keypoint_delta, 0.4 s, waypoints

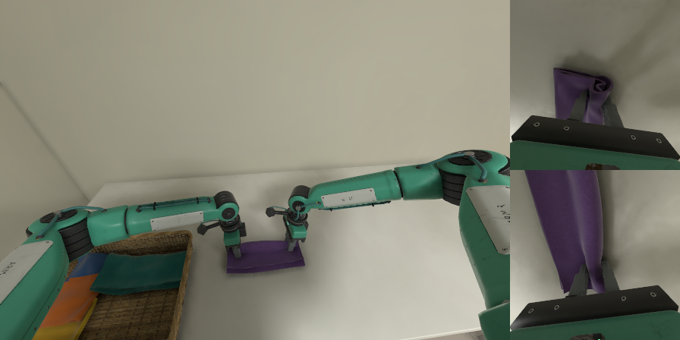R 126 626 390, -10 99 -13, -12 12 99, 25. L -63 626 367, 13 98 -11, -9 13 99, 29. Base. Head -5 36. Camera 645, 0 59 81, 100 0 0

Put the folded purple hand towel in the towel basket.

R502502489498502518502498486 L500502489501498487499502517 B500500500 E500500
